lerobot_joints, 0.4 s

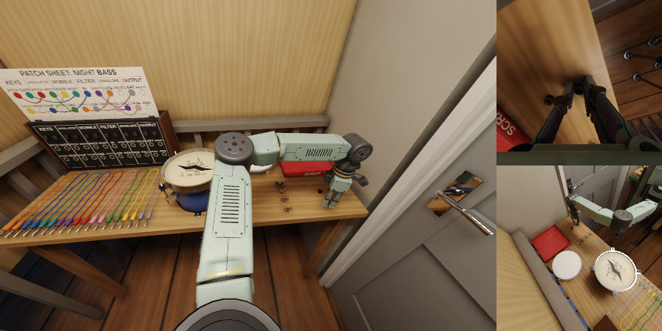R joints 8 103 95 92 77 85 25, 552 -441 20, 0 0 -100, -84 55 0, 17. Torso joints 612. Head -16 39. Camera 238 -24 533, 75 -21 -63, -28 -96 0
{"j1.pos": 7.5, "j2.pos": 103.3, "j3.pos": 95.0, "j4.pos": 92.0, "j5.pos": 76.9, "j6.pos": 84.9, "j7.pos": 24.8, "grip.pos": 14, "t1.pos": 612.1, "pan.pos": -16.0, "tilt.pos": 39.0}

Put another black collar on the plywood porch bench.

{"j1.pos": 7.5, "j2.pos": 103.3, "j3.pos": 94.9, "j4.pos": 92.1, "j5.pos": 76.9, "j6.pos": 84.8, "j7.pos": 24.8, "grip.pos": 27, "t1.pos": 612.1, "pan.pos": -16.0, "tilt.pos": 39.0}
